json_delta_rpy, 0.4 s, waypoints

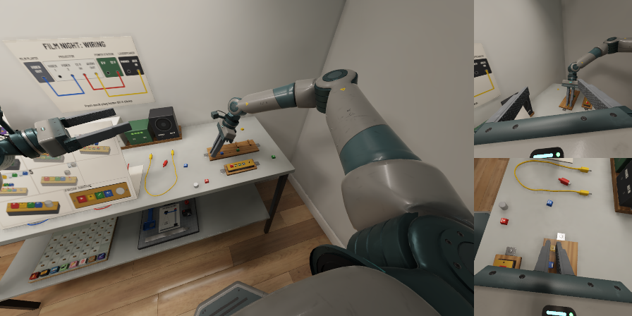R 702 -188 26, 9 49 -87, 98 -17 0, 14. L 680 101 299, 35 -93 -7, -93 -36 3, 128. Camera 130 -37 548, 65 -32 -69, -44 -90 0

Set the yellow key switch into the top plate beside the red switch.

{"right": {"position": {"x": -21.9, "y": -10.9, "z": 35.9}, "rotation": {"roll": 0.0, "pitch": -0.1, "yaw": 0.0}, "grip": 0.00}, "left": {"position": {"x": 0.2, "y": 0.1, "z": -0.2}}}
